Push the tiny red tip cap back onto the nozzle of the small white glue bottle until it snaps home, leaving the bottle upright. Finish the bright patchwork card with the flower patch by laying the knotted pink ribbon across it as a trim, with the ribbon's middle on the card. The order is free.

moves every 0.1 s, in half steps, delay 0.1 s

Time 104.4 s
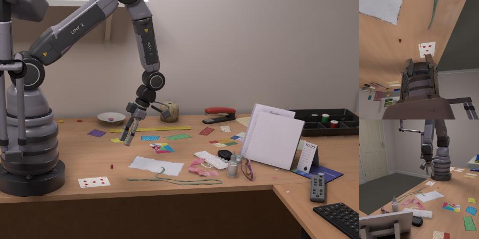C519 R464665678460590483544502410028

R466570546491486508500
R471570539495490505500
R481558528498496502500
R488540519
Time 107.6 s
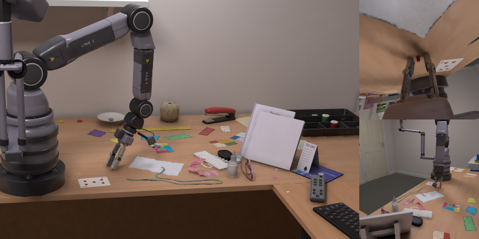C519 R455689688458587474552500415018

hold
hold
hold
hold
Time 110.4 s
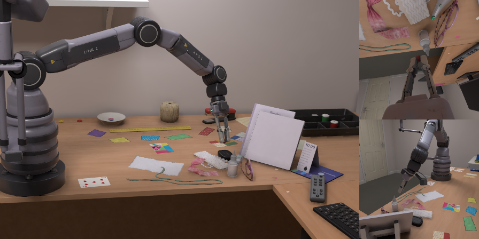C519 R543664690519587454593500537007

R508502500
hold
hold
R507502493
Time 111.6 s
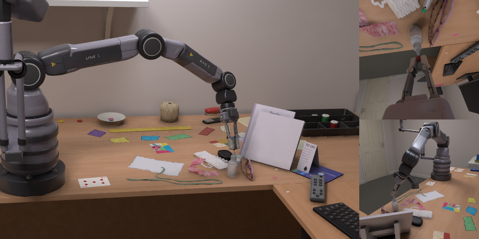C519 R549668684519587454593500537007

R500502500
hold
hold
R500504500
R500510500498500500500
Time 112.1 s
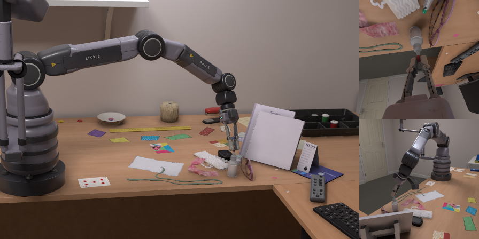C519 R549668684519587454593500537007

R500512500
R498510498
R496514499
R497516496
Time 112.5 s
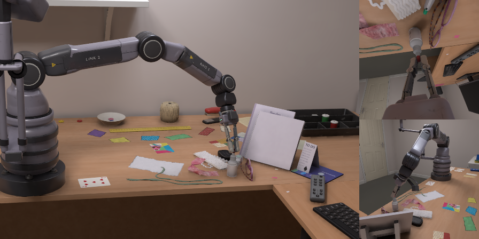C519 R549669684519586453593500537007

R497516496
hold
hold
R498510498
R500504500
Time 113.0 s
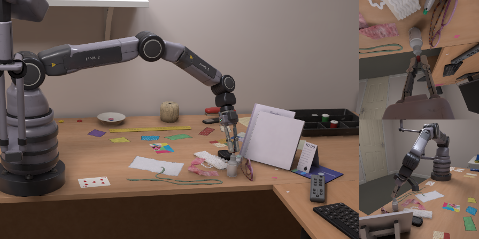C519 R549670684519586453593500537007

R500502500
hold
hold
R500502500500500500517
hold
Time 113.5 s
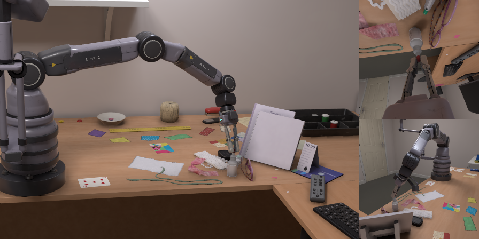C519 R549670684518586453593500537007

hold
hold
hold
hold
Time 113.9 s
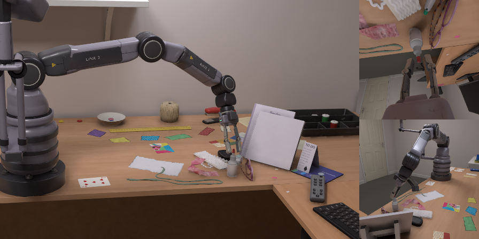C519 R549670684518586453593500537024

R500492500
R500478500
R489466506506504501500
R466466515517508503500
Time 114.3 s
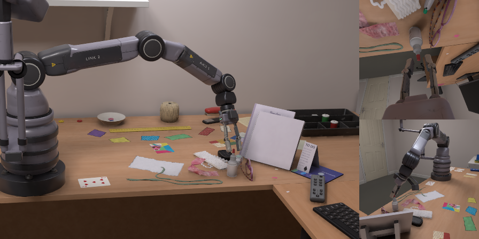C519 R549668684519586453593500537024

R450476525525514503500
R442492528527518505500
R442504528529520504500
R446510525529524504500
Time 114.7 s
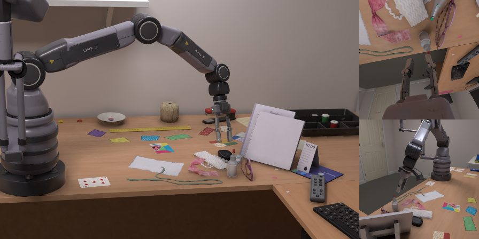C519 R540663689513593466596497528024

R450516523527526505500
R451524522527528505500
R457532519525530503500
R463540518521532504500
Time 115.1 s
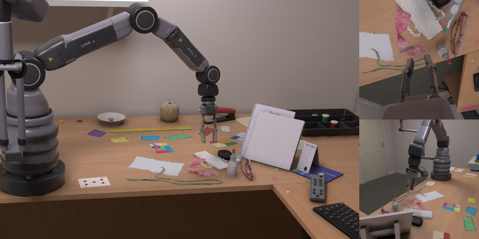C519 R530666693507598482599496512024

R467550517519530504500
R468558515515528505500
R472556512511522504500
R478544511
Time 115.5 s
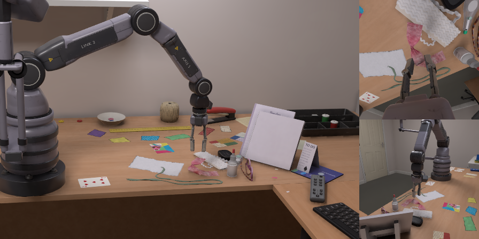C519 R521677698501600497599499486024

R485528507
R493512504
hold
hold
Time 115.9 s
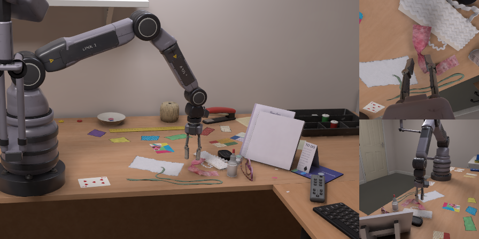C519 R518683699500600500598500482024

R502508500500500500496
R502518502
R502522502
R502520502
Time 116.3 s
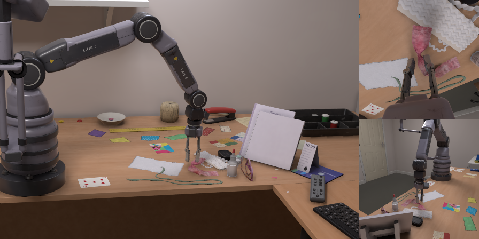C519 R518686699500600500598500482020

R502516502
R500514500
hold
hold
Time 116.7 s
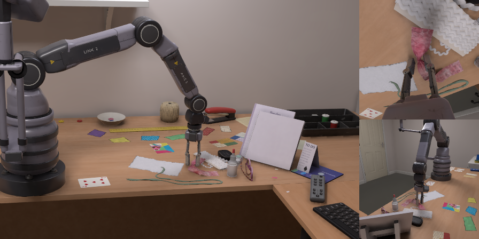C519 R519689699500600500598500482020

R500500500
hold
R500500500500500500480
hold
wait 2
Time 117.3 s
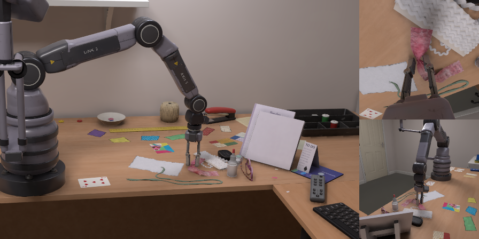C519 R519689699500600500598500482014

hold
hold
hold
hold
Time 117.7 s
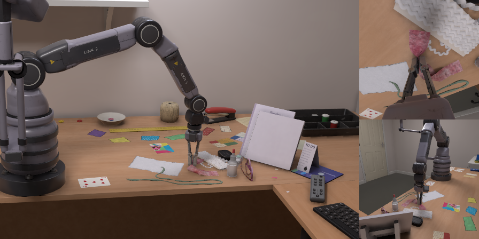C519 R519689699500600500598500482002

R500498500
R498488500
R496472501
R493450504
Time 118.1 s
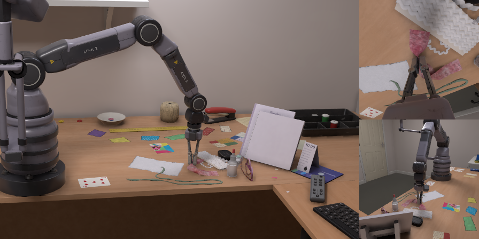C519 R518687699500600500598500482002

R491434504500498500500
R491426504500488500500
R491426504500476502500
R493430504500468502500
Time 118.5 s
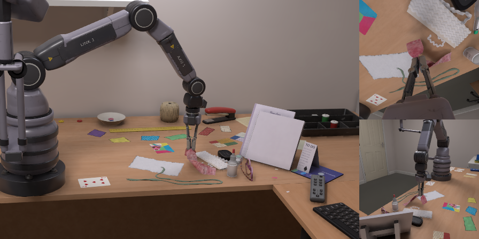C519 R516673700500600500599500488002

R490438502500466500500
R487446505500466500500
R479452508500466500500
R469460510500464500500
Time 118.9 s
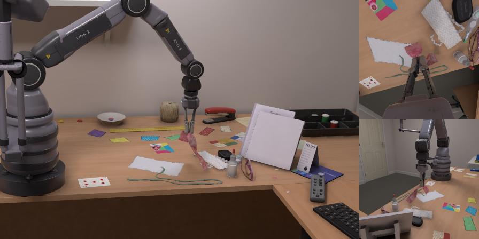C519 R514660701500600500599500513002

R460470512500466500500
R464478512500474500500
R471484510500482500500
R485492505500490500500
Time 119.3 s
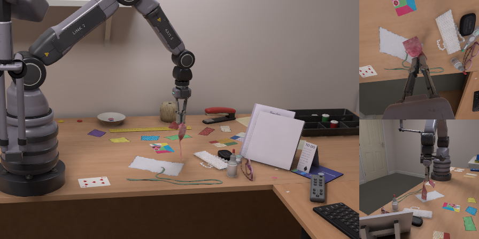C519 R506654703500600500594500534002

R494498501500496500500
R500500500
hold
hold
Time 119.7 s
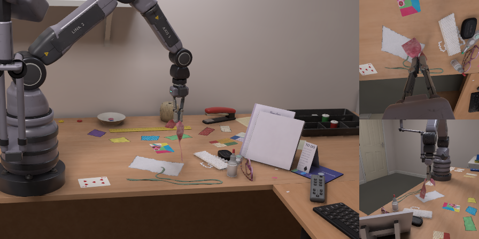C519 R505654704500600500593500537002

hold
hold
hold
R496512509
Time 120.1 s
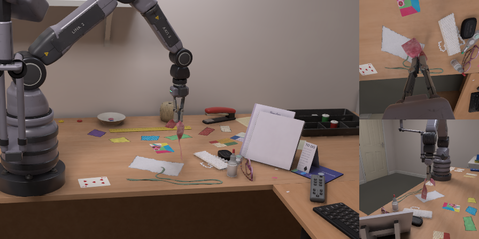C519 R505654704500600500593500537002

R492524520
R484540534
R481552547
R478562553
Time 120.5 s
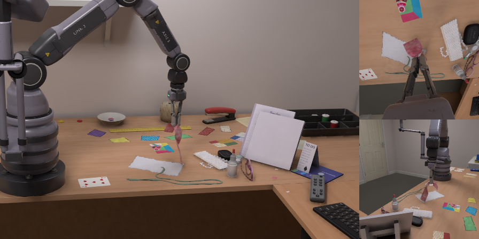C519 R503658708500600500593500537002

R477562556
R475560558
R477554558
R477552558
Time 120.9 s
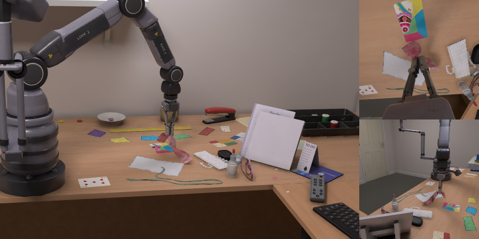C519 R498673721500600500593500537002

R477548558
R478542553
R480536551
R479530549
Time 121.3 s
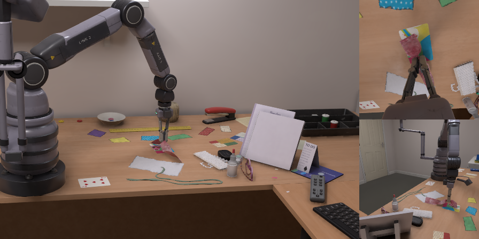C519 R494682731500600500593500537002

R481524545
R485520538
R488514531
R493508518
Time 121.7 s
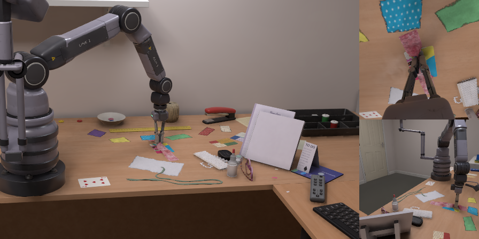C519 R490688742500600500593500537002

hold
hold
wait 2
R500500500500500500522
hold
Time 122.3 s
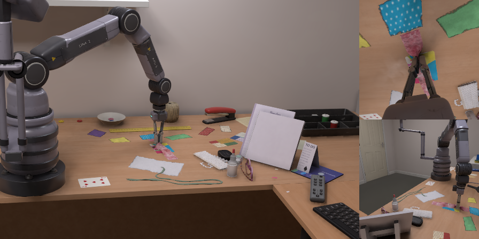C519 R489688743500600500593500537002

hold
hold
hold
hold
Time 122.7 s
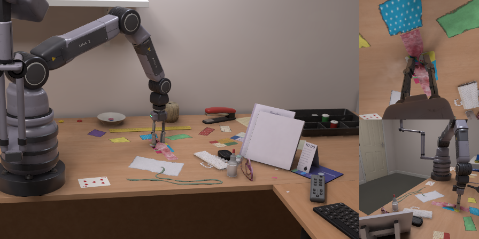C519 R489688743500600500593500537023

R500498500
R500488500
R500472500
R500452500
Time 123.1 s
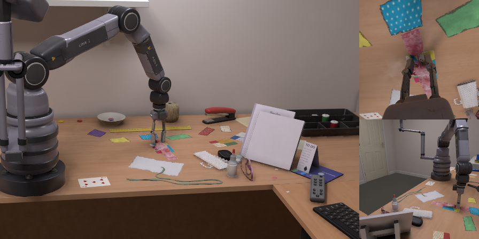C519 R489686743500600500593500537024

R500436500
R500428500
R500434500
R500448500
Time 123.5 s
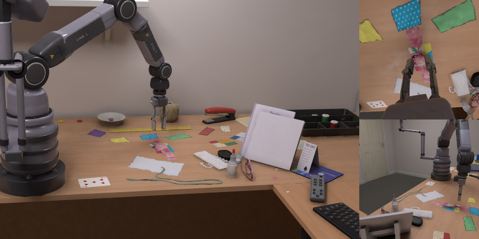C519 R489673743500600500593500537024

R500466500
R500484500
hold
hold
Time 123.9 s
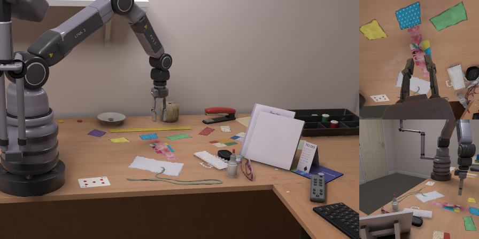C519 R489667743500600500593500537024

R500500500
hold
hold
hold
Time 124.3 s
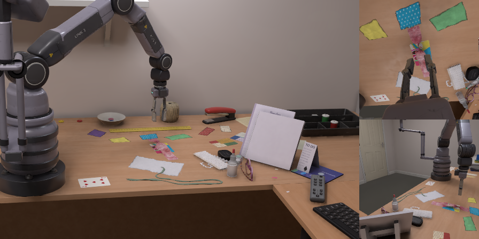C519 R489667743500600500593500537024

hold
hold
hold
hold
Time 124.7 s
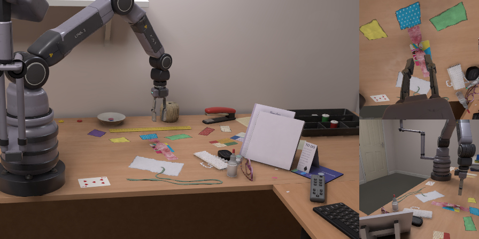C519 R489667743500600500593500537024

done
